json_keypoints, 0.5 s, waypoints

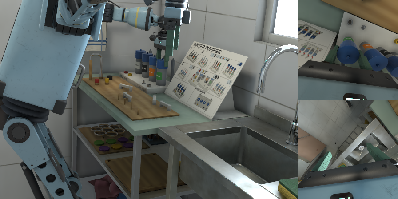R 333 -371 353, -1 0 -100, 42 91 0, 110. L 543 421 144, -1 -1 -100, -31 95 0, 58. Base. Camera -36 -1508 543, 25 93 -28, 97 -24 6
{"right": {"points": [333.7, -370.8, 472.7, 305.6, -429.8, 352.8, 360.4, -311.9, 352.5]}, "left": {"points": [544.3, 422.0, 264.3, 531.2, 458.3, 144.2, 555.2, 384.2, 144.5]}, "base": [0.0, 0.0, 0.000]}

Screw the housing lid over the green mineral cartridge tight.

{"right": {"points": [334.3, -370.8, 472.8, 306.2, -429.7, 353.0, 361.1, -311.9, 352.6]}, "left": {"points": [545.8, 421.3, 264.3, 547.0, 454.7, 144.3, 542.3, 387.9, 144.4]}}
